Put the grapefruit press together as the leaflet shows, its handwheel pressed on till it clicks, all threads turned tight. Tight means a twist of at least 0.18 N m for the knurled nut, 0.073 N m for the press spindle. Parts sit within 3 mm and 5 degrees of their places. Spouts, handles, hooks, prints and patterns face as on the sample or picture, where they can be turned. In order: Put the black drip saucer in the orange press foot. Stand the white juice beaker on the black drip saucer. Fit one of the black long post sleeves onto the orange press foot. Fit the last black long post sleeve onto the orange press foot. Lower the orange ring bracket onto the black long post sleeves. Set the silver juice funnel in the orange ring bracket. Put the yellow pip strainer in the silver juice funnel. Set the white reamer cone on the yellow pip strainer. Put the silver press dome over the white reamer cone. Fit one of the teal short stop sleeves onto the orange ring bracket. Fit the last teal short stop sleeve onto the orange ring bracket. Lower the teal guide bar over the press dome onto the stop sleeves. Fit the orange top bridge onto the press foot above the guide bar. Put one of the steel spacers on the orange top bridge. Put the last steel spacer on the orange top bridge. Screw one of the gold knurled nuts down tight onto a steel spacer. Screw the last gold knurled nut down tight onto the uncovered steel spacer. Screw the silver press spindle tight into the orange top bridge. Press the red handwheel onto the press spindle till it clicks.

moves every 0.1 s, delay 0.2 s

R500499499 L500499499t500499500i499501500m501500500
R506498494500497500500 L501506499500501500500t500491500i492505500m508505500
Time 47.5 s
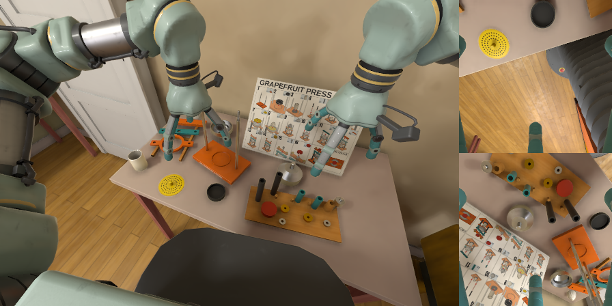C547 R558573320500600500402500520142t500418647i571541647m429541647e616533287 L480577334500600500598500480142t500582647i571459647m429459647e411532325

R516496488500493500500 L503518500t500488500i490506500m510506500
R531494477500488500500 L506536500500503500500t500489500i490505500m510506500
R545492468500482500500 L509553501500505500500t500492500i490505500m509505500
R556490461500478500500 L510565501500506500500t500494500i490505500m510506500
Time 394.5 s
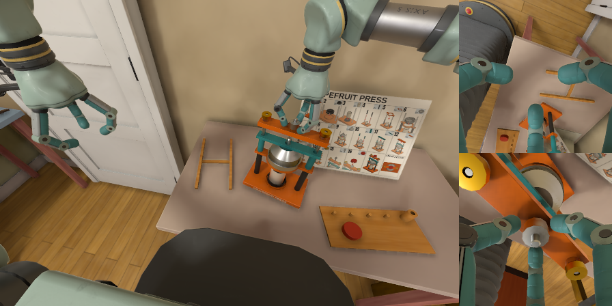C547 R545576348500600501599500483036t500474646i523513646m478513646e596520297 L426565323500600500437500578049t500533633i528484634m472484634e371531286

R501499498500425500500
R501499498500425500500
R501499499500425499500
R500499499500438499500
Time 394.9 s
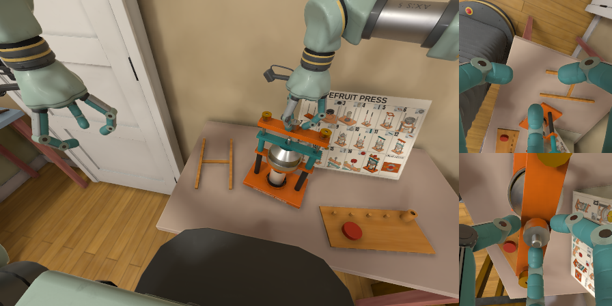C547 R545576348500600501569500572036t500474646i523513646m478513646e595517297 L426565323500600500437500578049t500533633i528484634m472484634e371531286

R500499499500461500500
R500499498500483500500
hold
R502499498500499500500
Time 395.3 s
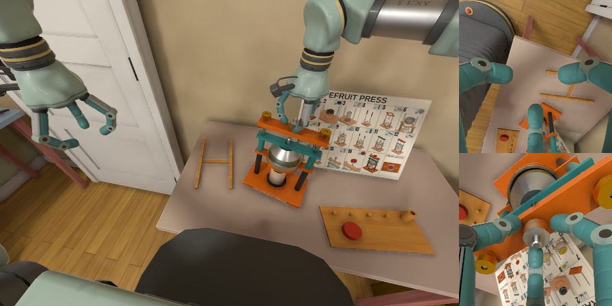C547 R545576348500600501502499600036t500474646i523513646m478513646e594516296 L426565323500600500437500578049t500533633i528484634m472484634e371531286

hold
hold
Rt500503500i497498500m503498500
Rt500504500i496498500m504498500
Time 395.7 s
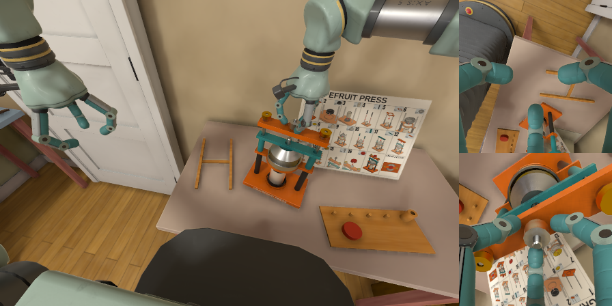C547 R545576348500600501498499600036t500474646i523513646m478513646e594516296 L426565323500600500437500578049t500533633i528484634m472484634e371531286

R500498499500501500500t500504500i496498500m504498500
R500498499500505500500t500502500i498499500m501499500
R500499499500524500500t500503499i495497498m504497498
R501499499501547500500t500507497i489494495m510494495
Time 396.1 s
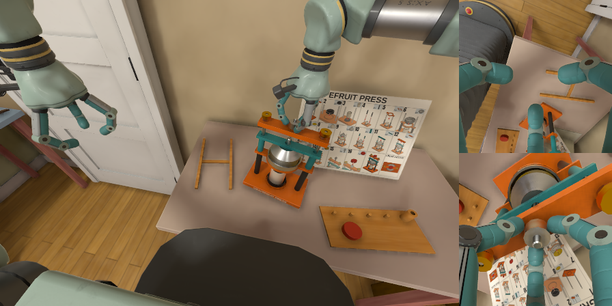C547 R545576348500600500499500600028t500478646i520511647m481511646e594516296 L426565323500600500437500578049t500533633i528484634m472484634e371531286

R501499498501565501500t500511495i484491492m516491492
R501499498500573501500t500511495e502509503
R501499498500575501500
R501499498500575501500t500510496
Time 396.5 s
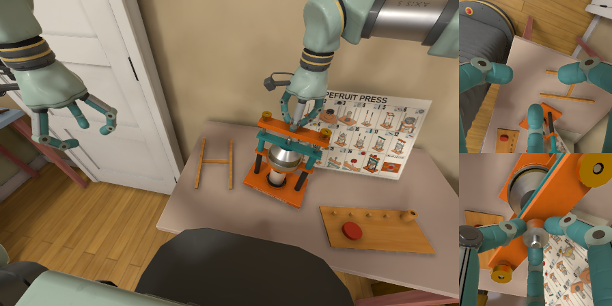C547 R545576348500600501549499587023t500481645i518509646m483510645e594516296 L426565323500600500437500578049t500533633i528484634m472484634e371531286

R501499498500575500500
R502499498500575500500m513492493
R502499498500575501500
R502499499500575501500
